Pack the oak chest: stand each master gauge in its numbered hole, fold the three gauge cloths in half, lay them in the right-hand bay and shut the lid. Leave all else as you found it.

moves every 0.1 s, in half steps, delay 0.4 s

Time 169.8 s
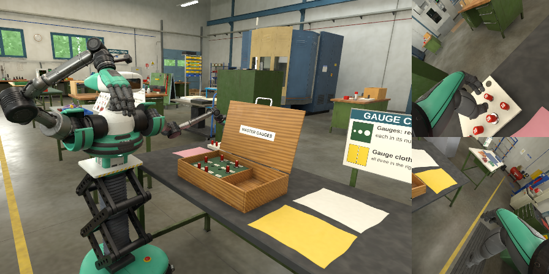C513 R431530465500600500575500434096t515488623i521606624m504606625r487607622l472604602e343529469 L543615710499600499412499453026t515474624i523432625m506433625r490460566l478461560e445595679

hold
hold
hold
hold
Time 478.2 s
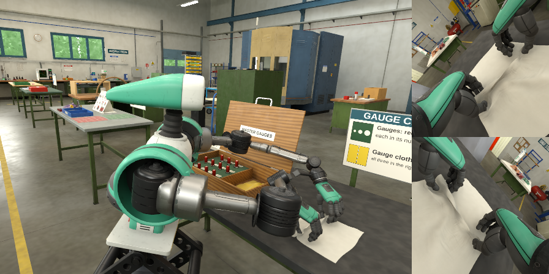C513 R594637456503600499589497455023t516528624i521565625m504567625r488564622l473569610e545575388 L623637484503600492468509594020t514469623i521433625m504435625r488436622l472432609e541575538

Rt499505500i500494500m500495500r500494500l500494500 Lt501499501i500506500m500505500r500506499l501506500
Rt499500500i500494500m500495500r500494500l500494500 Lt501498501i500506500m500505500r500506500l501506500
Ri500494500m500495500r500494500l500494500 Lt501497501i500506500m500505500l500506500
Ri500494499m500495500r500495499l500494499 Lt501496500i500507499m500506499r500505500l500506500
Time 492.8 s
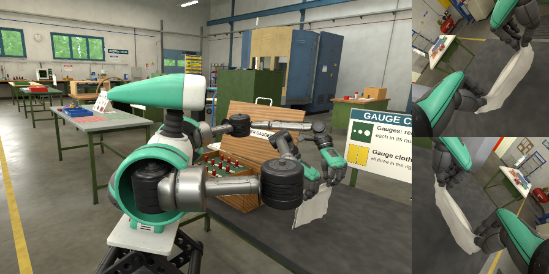C513 R592601460500600500591500458000t514533624i523547625m503549627r487547622l473548610e545558389 L624601487505600505471497596000t515463626i523449626m504451627r487453622l472451610e540556540

R490446533498492501500e488456530 L491444540508500494500
R490446533500490500500e485456529 L491444540508500494500
R489450531500492500500e482456526 L491448537505500494500
R490460523500494500500e484462518 L492460529504500495500
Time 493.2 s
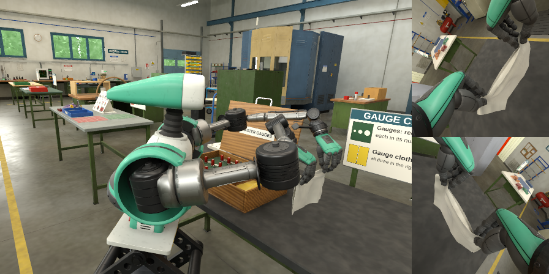C513 R589588468500600500593500463000t514533623i523547625m503549627r487547622l473548610e544549394 L621588496510599509471495596000t515463626i523449626m504451627r487453622l472451610e536550544

R493474513500496500500e489474511 L496474521503500498500
R496490505e494486505 L500490513
L504496505
hold
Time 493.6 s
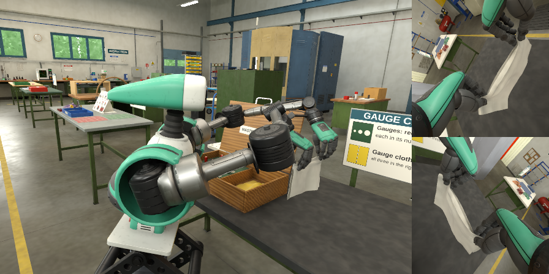C513 R588579474500600500595500468000t515533623i523548625m503549627r487547622l473548610e541540400 L620579502514598513471492595000t515463626i523449626m504451627r487453622l472451610e532547547

hold
hold
hold
hold
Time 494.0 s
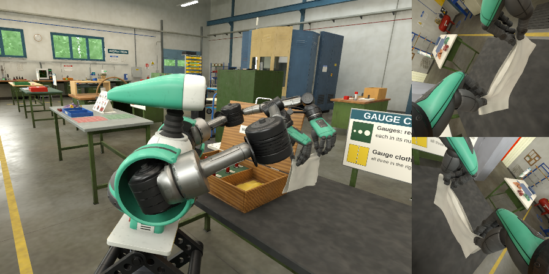C513 R587575476500600500595500470000t515533624i523548625m503549627r487547622l473548610e539536402 L619575505514598514471491595000t515463626i523449626m504451627r487453622l472451610e531545548

hold
hold
hold
hold
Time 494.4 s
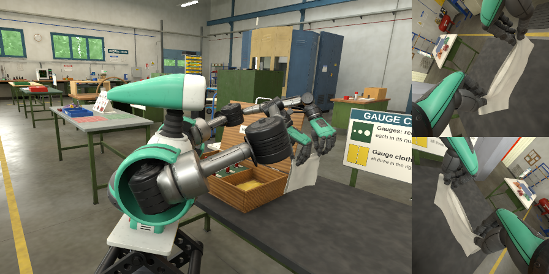C513 R587575476500600500595500470000t515533624i523548625m503549627r487547622l473548610e539536402 L619575505514598514471491595000t515463626i523449626m504451627r487453622l472451610e532545548

hold
hold
hold
hold
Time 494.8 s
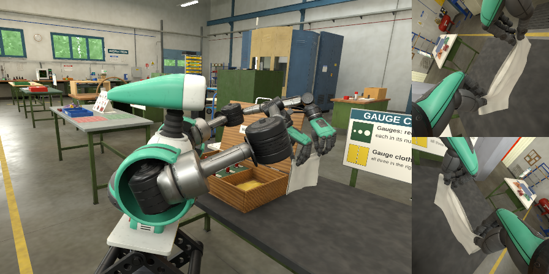C513 R587575476500600500595500470000t515533624i523548625m503549627r487547622l473548610e539536402 L619575505514598514471491595000t515463626i523449626m504451627r487453622l472451610e532545548

hold
hold
B499501500
B495504499
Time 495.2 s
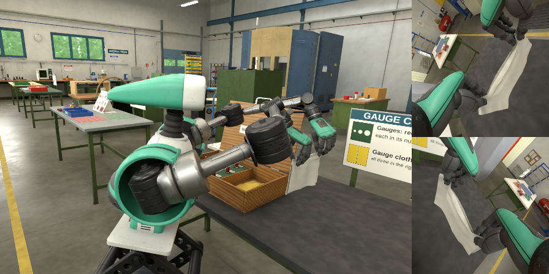C513 R587575476500600500595500470000t515533624i523548625m503549627r487547622l473548610e539536402 L619575505514598514471491595000t515463626i523449626m504451627r487453622l472451610e532545548

B490509499
B485515498
B480520498
B475525497
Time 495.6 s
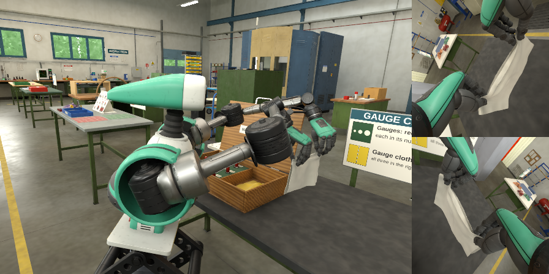C513 R587575476500600500595500470000t515533624i523548625m503549627r487547622l473548610e539536402 L619575505514598514471491595000t515463626i523449626m504451627r487453622l472451610e531545548

B470528497
B467531496
B464534495
B463537495
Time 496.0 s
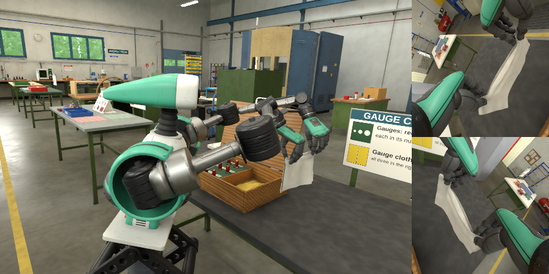C513 R582575481500600500595500469000t515533624i523548625m503549627r487547622l473548610e534536407 L614575509514598514472491595000t515463626i523449626m504451627r487453622l472451610e527545553

B461538495
B460538495
B460538495
B461537495
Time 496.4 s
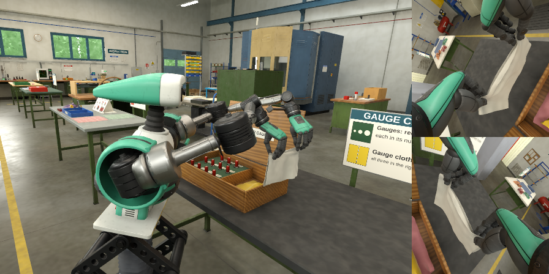C513 R568575494500600500595500468000t515533624i523548625m503549627r487547622l473548610e521536420 L600575522515598514473491596000t515463626i523449626m504451627r487453622l472451610e515545565

B463536496
B465534496
B468531496
B472527496
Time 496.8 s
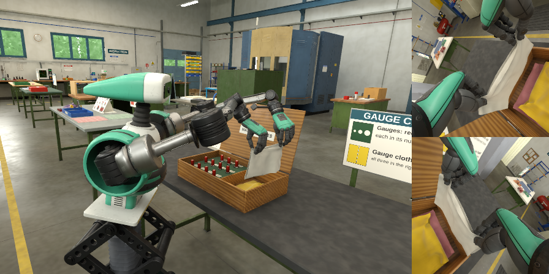C513 R553575510500600500594500467000t515533624i523548625m503549627r487547622l473548610e505536435 L586575537515598513474491596000t515463626i523449626m504451627r487453622l472451610e502545581

B476523497
B481518498
B486513498
B491508499
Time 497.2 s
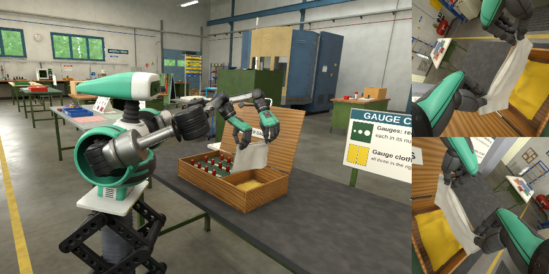C513 R541575523500600500594500466000t515533624i523548625m503549627r487547622l473548610e491536449 L573575550515598513475491596000t515463626i523449626m504451627r487453622l472451610e490545595

hold
hold
hold
hold
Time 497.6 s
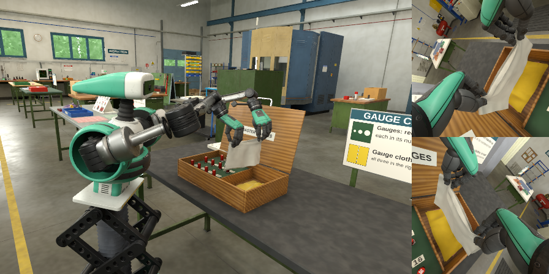C513 R534575530500600500594500465000t515533624i523548625m503549627r487547622l473548610e483536457 L567575557515598513476491597000t515463626i523449626m504451627r487453622l472451610e483545603

hold
hold
hold
hold
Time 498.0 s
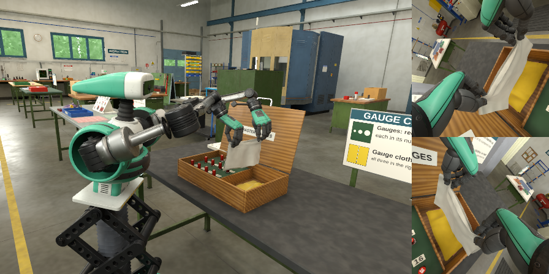C513 R534575529500600500594500465000t515533624i523548625m503549627r487547622l473548610e482536458 L567575556515598513476491597000t515463626i523449626m504451627r487453622l472451610e482545604

R500500500 L500500500
L500500500
hold
L501500502
